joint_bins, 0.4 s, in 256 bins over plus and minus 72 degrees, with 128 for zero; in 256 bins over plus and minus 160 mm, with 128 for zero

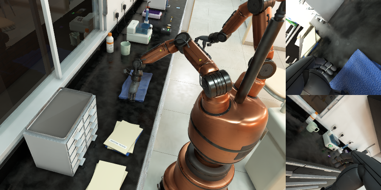R joints -52 30 -59 135 -22 -27 19, 477 -158 234, 25 3 -97, 96 8 26, 68, tips 13 -1 105, 18 79 106, 3 79 105, -10 80 102. L joints -18 84 -69 86 31 51 103, 441 379 14, 7 -5 -100, 72 -69 9, 50, tips 12 -8 104, 17 -70 105, 4 -70 105, -10 -71 102. Torso joints 234. Camera -475 951 964, 62 -44 -65, -53 -85 8

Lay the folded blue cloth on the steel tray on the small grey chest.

128 128 128 128 128 128 128 215 128 128 128 128 128 128 128 128 128 128 128 128 127 128 128 127 128 129 129 112 128 124 128 128 131 128 128 132 128 128 133 128 128
